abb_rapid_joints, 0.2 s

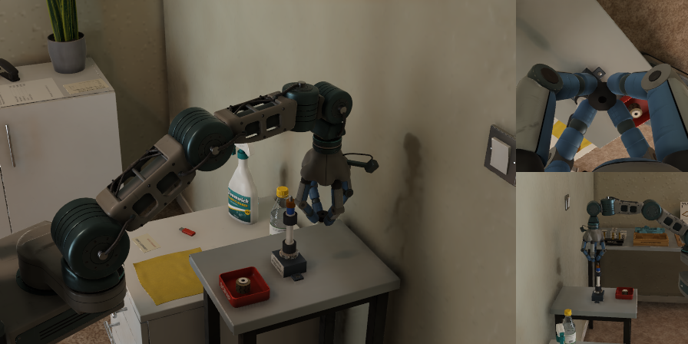R joints 93 -80 51 45 -1 84 -173, 553 -282 192, 1 0 -100, -94 33 -1, 23, tips 0 -20 157, 21 0 157, 0 21 157, -21 0 157. Torso joints 553. Base. Camera -509 -1151 1028, 62 63 -47, 71 -70 1
MoveAbsJ [93.1,-79.9,50.6,44.7,-1.0,84.3,-172.8], vmax, fine, tool0;
g_MoveTo 22.7;
Set_thumb [0.0,-20.2,156.7];
Set_index [20.8,0.0,157.0];
Set_middle [0.0,21.5,156.6];
Set_ring [-20.9,0.0,156.5];
Set_torso [553.1];
Set_base [0.0,0.0,0.0];

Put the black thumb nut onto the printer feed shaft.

MoveAbsJ [91.9,-78.8,49.3,41.6,-7.5,89.1,-169.7], vmax, fine, tool0;
g_MoveTo 8.1;
Set_thumb [0.0,-11.7,152.7];
Set_index [6.2,0.0,149.8];
Set_middle [0.0,7.8,150.4];
Set_ring [-7.4,0.0,149.6];
